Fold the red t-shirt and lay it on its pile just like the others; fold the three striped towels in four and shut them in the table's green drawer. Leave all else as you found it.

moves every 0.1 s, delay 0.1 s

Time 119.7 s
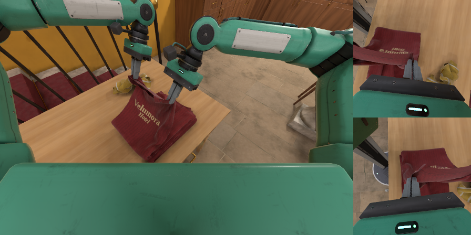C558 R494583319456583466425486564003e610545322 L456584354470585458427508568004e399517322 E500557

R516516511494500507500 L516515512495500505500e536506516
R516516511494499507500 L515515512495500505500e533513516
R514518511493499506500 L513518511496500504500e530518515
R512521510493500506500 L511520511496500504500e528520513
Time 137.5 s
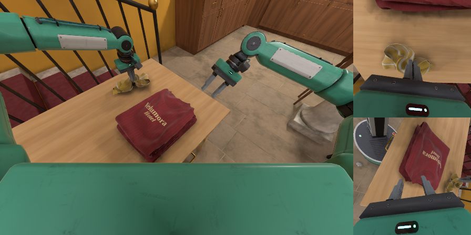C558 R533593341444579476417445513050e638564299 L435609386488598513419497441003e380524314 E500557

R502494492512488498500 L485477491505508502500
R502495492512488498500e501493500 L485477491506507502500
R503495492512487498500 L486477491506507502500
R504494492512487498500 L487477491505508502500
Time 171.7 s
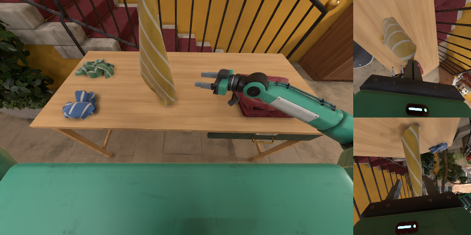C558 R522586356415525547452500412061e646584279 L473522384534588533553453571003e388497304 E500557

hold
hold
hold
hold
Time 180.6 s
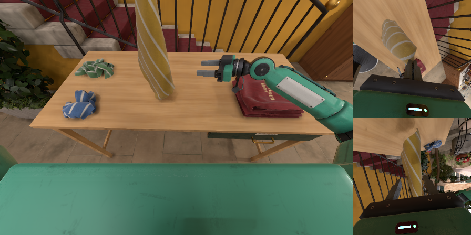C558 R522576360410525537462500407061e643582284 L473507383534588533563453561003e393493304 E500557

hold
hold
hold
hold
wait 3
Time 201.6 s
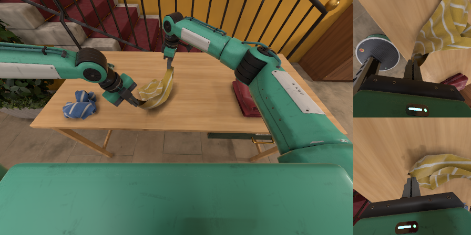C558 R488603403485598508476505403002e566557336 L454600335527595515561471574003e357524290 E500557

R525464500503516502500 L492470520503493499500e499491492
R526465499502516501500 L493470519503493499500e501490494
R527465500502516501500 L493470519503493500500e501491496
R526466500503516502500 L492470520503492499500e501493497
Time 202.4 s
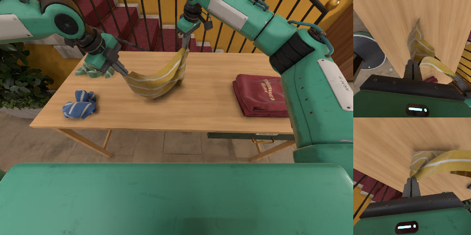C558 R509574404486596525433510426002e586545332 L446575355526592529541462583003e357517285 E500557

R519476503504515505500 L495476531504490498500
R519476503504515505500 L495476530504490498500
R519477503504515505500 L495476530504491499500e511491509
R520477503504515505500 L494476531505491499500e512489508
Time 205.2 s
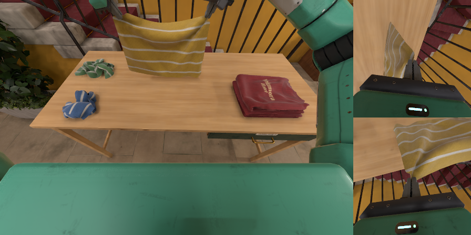C558 R531546408484581557401484496002e607539323 L439547409517580557496443582003e375508301 E500557

hold
hold
hold
hold
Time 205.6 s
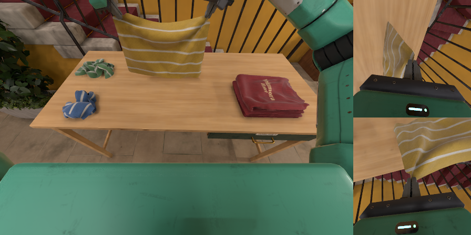C558 R531546408484581557401484496002e607539323 L439547409517580557496443582003e375508301 E500557

hold
hold
hold
hold
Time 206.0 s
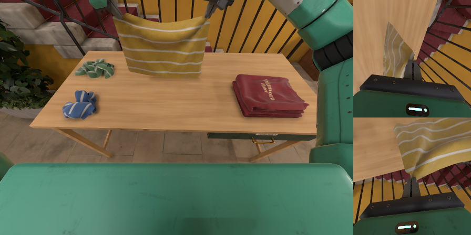C558 R531546408484581557401484496002e607539323 L439547409517580557496443582003e375508301 E500557

hold
hold
hold
hold
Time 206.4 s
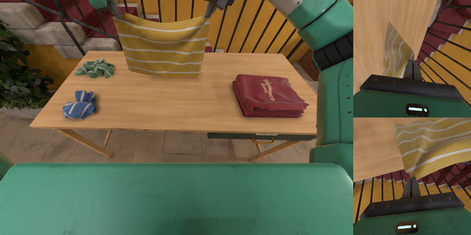C558 R531546408484581557401484496002e607539323 L439547409517580557496443582003e375508301 E500557

hold
hold
R503508511502500499500 L499510511502500501500
R505516523503501498500 L497521523503499502500
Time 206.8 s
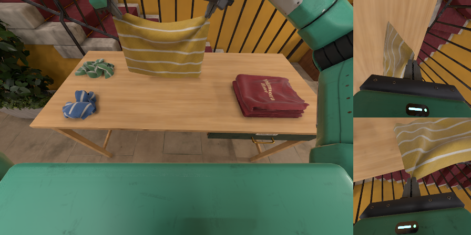C558 R531546408484581557401484496002e607539323 L439547409517580557496443582003e375508301 E500557

R505521529503501498500 L497527529503499502500
R504521525504501498500 L497527526504499502500e511512516
R503522508504501498500 L498526509504499501500e503509507
R502524490503501499500e510513496 L500524490504499500500e494507499
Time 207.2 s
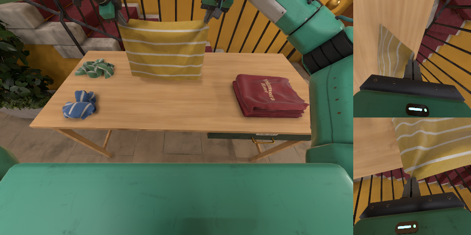C558 R533555419487578561401487497002e604543325 L437558420514579560497439580003e379513307 E500557

R501525483503500500500e514514494 L500524482e490508496
R500526483e513516494 L500526482502500500500e491508497
R500528481e512516494 L500528482e491508496
R500527478e513515493 L499527478e490507494
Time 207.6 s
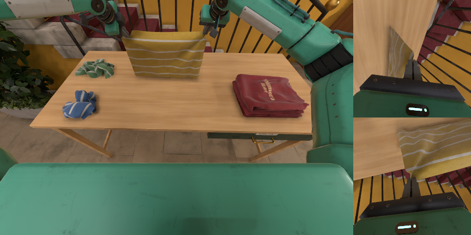C558 R533567414488576564401488496002e611550322 L437571415513576564497436577003e373516305 E500557

R500526475e512514493 L500525475e489508494
R500524474 L500524474
R500525475 L500525474e487518496
R500526475 L500525475e486520495
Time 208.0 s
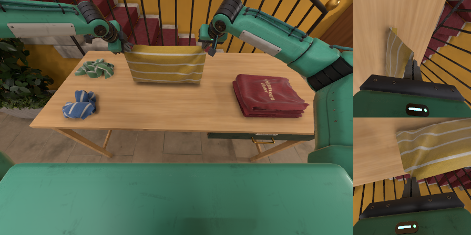C558 R533578404488576564401487496002e616555319 L437581406514575564497436576003e369518302 E500557

R500526476 L500525476
R500525475 L500525476
R500525475 L500525475
R501525475 L500524474
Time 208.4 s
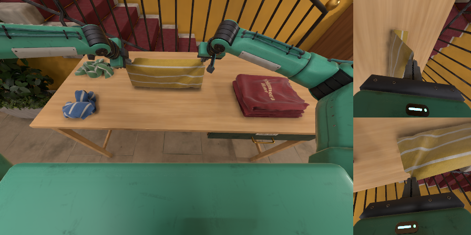C558 R533591393488576564401487496002e622562314 L437594394514576564497436577003e362527298 E500557

R500521473e507509493 L500521473
R500517470499500500500e507506493 L500517472499500500500
R500515468498500500500e507507493 L500515471498500500500
R500515469498500500500e507508493 L500515471497500500500
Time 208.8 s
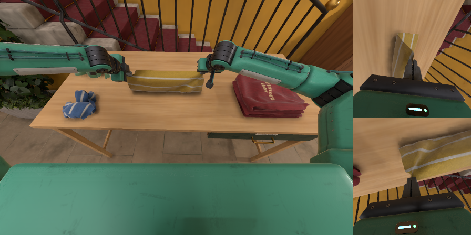C558 R532600381488576563401487496002e626566311 L437604382514576563497437577003e358532295 E500557

R500515469498500500500e505507494 L500516472
R500516469497500500500 L500515472498500500500e489518491
R500516469 L500515471498500500500e488520490
R499515469498500500500 L499515471498500500500e491514491
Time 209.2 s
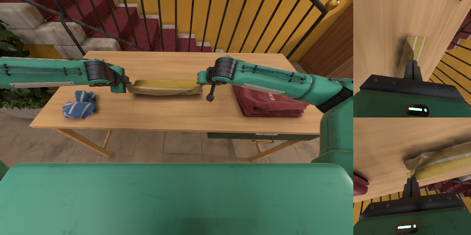C558 R532606369488578561401487497002e628568308 L436610372514578561497439579003e354536292 E500557

R500515468498500500500 L500515472498500500500e494509493
R500515469498500500500 L500515472498500500500e496508494
R500516469498500500500 L500515471498500500500
R500515471498500500500 L500514473498500500500
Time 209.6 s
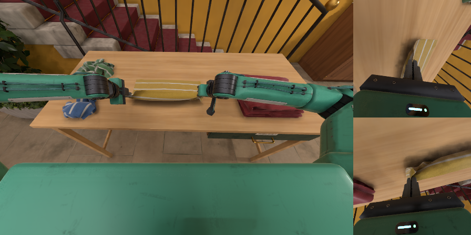C558 R532614354487580559401487497002e631573305 L436618358514580558497442581003e350542286 E500557

R500509482 L500509483
R500502494499500500500
hold
hold
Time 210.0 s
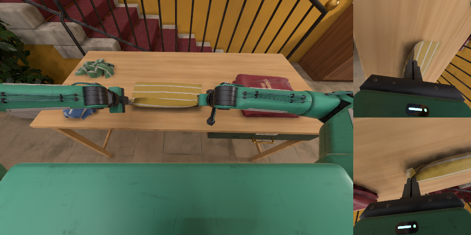C558 R532617348487581557401487497002e631575304 L436621352514581557497443582003e349544285 E500557

hold
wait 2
L500499499
hold
R501498502499500500500 L500498503
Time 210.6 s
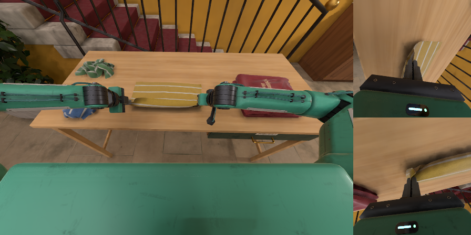C558 R532617348487581557401487497002e631575304 L436621352514581557497443582003e349544285 E500557

R500494511497500499500 L500494512497500501500
R500491519495500499500 L500491520495500502500
R500491522494501499500 L500490523494500502500
R501491521495501499500 L500490523494500501500e512485515
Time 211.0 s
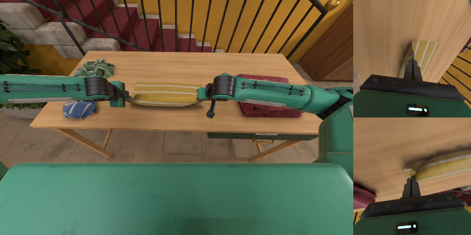C558 R532615354489584553401488498002e630573306 L436619359513584553498447585003e351541288 E500557

R500490520495500499500e493489509 L500489522495500501500e513485515
R500490520495500499500 L500489521495500501500
R500490521494500499500 L500490522494500501500
R500494521494500499500 L500493523494500502500
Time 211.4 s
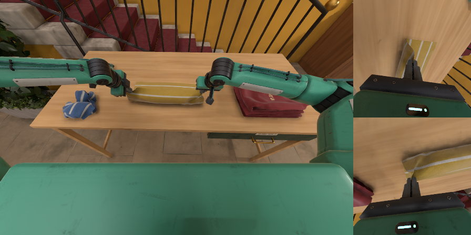C558 R532611365490589544401490499002e625568311 L436614370511589544499456590003e358534296 E500557

R501501523494500499500 L501500522494500502500
R501508522493501499500 L501507521493500502500
R501511522493501499500 L501510521493500502500e520500522
R501511522493501499500 L501509522493501502500e521501522
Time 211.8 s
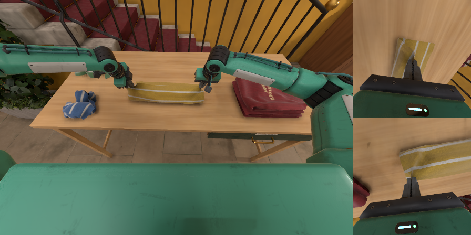C558 R532613374492593536400491500002e621568314 L436616379509593536500464593003e363533302 E500557

R501510522493501498500 L500509522493501502500e520504521
R500509521493500498500 L500509521493500502500e521506521
R500510521493500499500 L500509521493500502500e522508521
R501512521494501499500 L501511520493501502500e523510521
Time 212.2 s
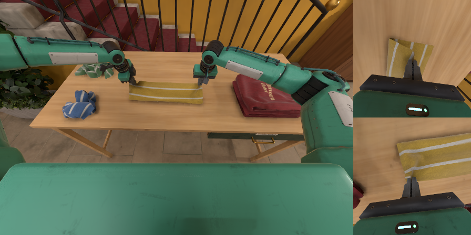C558 R532618385494597523400494502002e612569320 L436621390506597523502476597003e374535312 E500557

R501516518494501498500 L501514517494501502500
R500521515494501498500 L501518514494500503500
R500522515494501498500e478504510 L500519513494501503500
R501521515494501498500e477503510 L500519513494501503500
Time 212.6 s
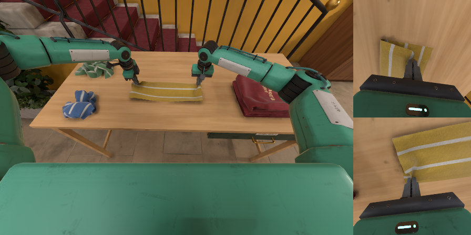C558 R532626392497599514400496503002e606571323 L436628397503599515503485599003e380539318 E500557

R501521515494501497500e474509509 L500519514493500503500
R500518511494501498500e475510508 L501516511494500502500
R500509505e485504505 L501507505
L500500500
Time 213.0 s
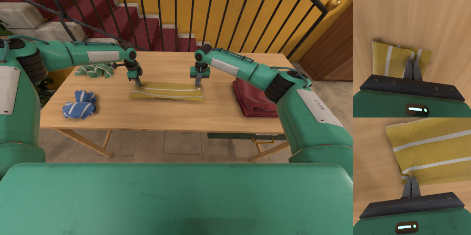C558 R532635398500600505400500505002e596573326 L436636402500600505504495600003e390546324 E500557

hold
hold
hold
hold
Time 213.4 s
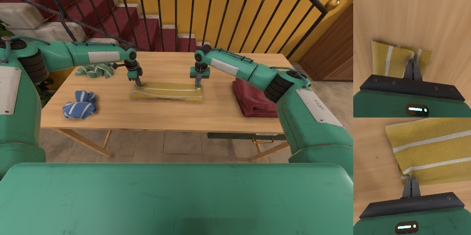C558 R532635398500600505400500505002e596574327 L436636402500600506504494600003e390546325 E500557

R500500500 L500499500
hold
hold
R501500504 L499500503
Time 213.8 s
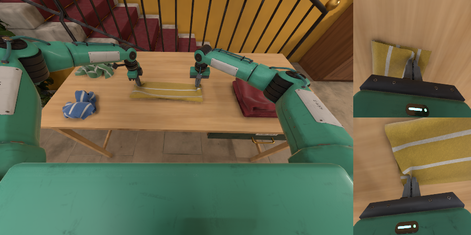C558 R532635398500600505400500505002e596574327 L436636402500600506504494600003e390546325 E500557

R502501509 L499501508499501500500
R502502510497500500500 L499502509497501501500
R502502509495500500514 L499502508495500501514
R504500505 L500500507
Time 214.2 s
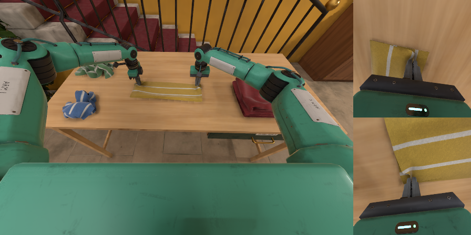C558 R532637403500600501400500505007e590574329 L436637406500600501505499600003e395549327 E500557

R507499500499500499523 L501499506499500500528
R508498498 L501498505
R507497498500500500504 L500497505500500500532
R505493499 L500493504
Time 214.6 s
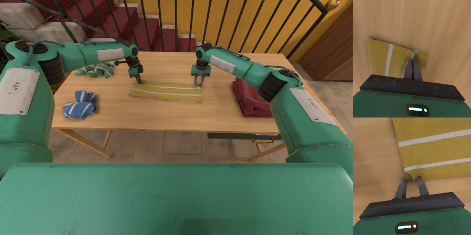C558 R535636403500600500400500505034e591574329 L436637409500600500505500600007e398551328 E500557

R503487499 L500486502500500500518
R501475497 L498475500e502488500
R500465495 L495465498
R500458491e506480501 L495457494
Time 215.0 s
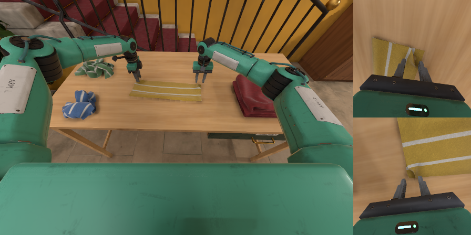C558 R536626402500600500400500505034e594569328 L435627410500600500505500600035e397545328 E500557

R499458488 L495458491
R500473491 L496473493
R500491496
hold
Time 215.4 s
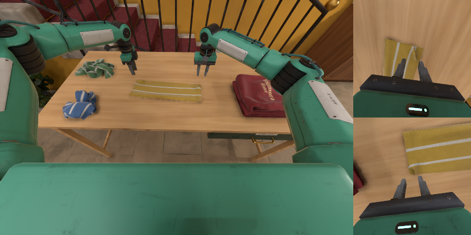C558 R536615399500600500400500505034e597564329 L433615408500600500505500600035e393539326 E500557

hold
hold
hold
L500497497
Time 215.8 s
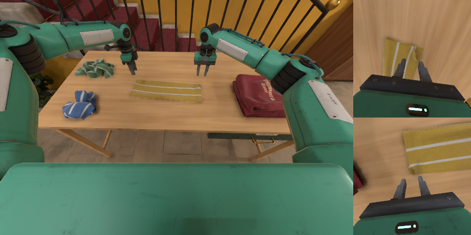C558 R536615399500600500400500505034e597564328 L433616408500600500505500600035e393539325 E500557

R501498498 L500497497
hold
R500499498
hold
hold
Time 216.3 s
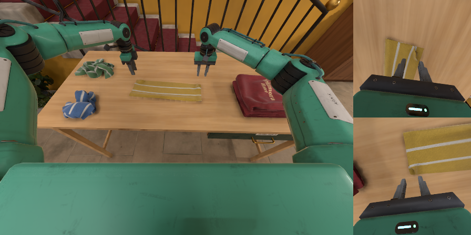C558 R536615399500600500400500505034e597564328 L433615407500600500505500600035e393539325 E500557

R512495488501500500504 L518501495501493501500
R525492477501500500506 L536503492501485501500e520497509
R532491472501500501500 L545502491501482501500e524498510
R531491472 L544502492501482501500e526498510
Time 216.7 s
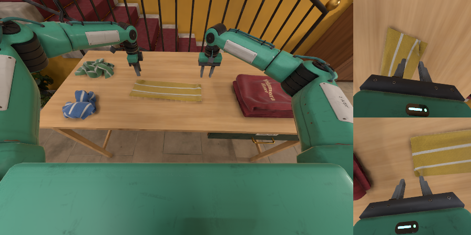C558 R543613393501600501400500505040e605564325 L443616406499600501490499600035e396538326 E500557

R528491473501499500500 L542505491500482501500
R527491474501499500504 L541504492500482500497
R528491474 L541504492501483500500
R529491473500500500503 L542504492501483501500e531501508
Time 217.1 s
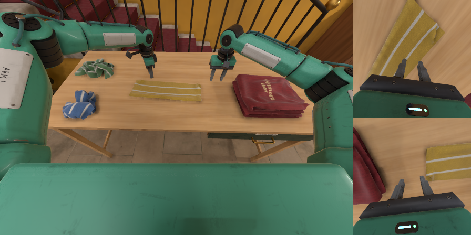C558 R557609380500600503400500504044e623563313 L464619402498600502461498592032e409537331 E500557

R528491472e528494477 L542504491501482501500e533500508
R528491473501499500500 L541503491501482501500e533502507
R528491474 L541503492501482500500e533504506
R528491473500500500504 L541504492501482500500e535506506
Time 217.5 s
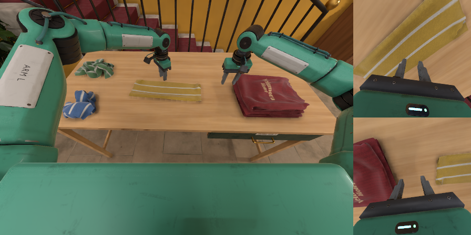C558 R569605369500600505400500503047e636560301 L482620399496600502437496578032e422536334 E500557

R527491473500500500500 L541504492500483500500e536506504
R527491474501500500500 L540504491500483500500e538507504
R527491474 L540504491501482501500e538509502
R527491473501499499505 L540504492501482501500e539510500
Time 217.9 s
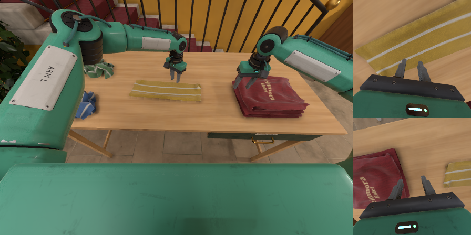C558 R580603359500600506400500503051e644559291 L498623396495600501421496561032e434537335 E500557

R527491473 L541503492501483500500e540510499
R528490473 L541503492501483500500e541511497
R528491474501500500500 L541504491501482501500e544514495
R527491474501500500504 L541504491501482501500e542519493
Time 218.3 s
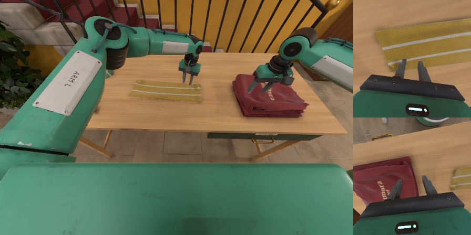C558 R593599347501600507400500502056e652557275 L517625393494600501407494537032e450541334 E500557

R527491473501499500500 L541503492501483500500
R525491475 L537503493501484500500e540525490
R515494484500500500500 L523501494501490500500e524520493
Le510508497
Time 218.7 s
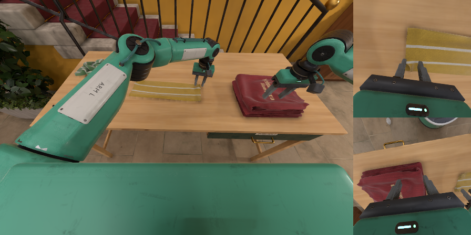C558 R604596337500600509400500501060e657555259 L534626390493600500401493513032e467549331 E500557

hold
L498499500
hold
hold
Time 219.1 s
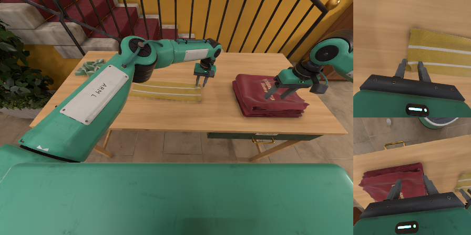C558 R604596337500600509400500502060e658554257 L535627390493600500401493512032e469550330 E500557

L498499499
hold
hold
hold
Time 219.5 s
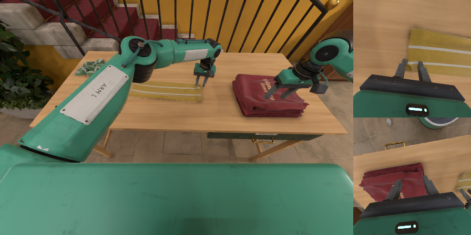C558 R604596337500600509400500502060e658554257 L534627390493600500401493512032e469550330 E500557

hold
L501515497
L502528495
L501526496
L499515498
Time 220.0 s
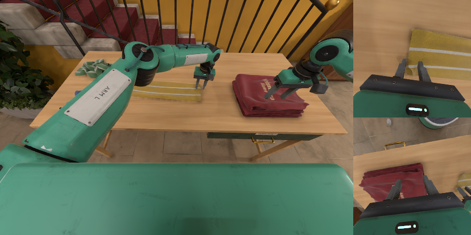C558 R604596337500600509400500502060e658554257 L535633390493600500401493512032e470554330 E500557

L499510498
L499508498
L499505498
hold
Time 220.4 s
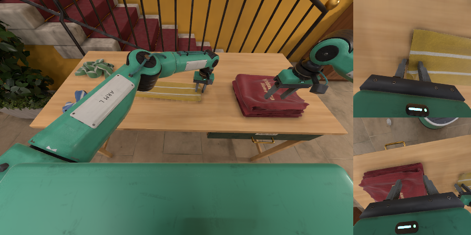C558 R604596337500600509400500502060e658554257 L535639389493600500401493512032e471558330 E500557

hold
L497502499500500500494
L496502499500500500487
L495502499
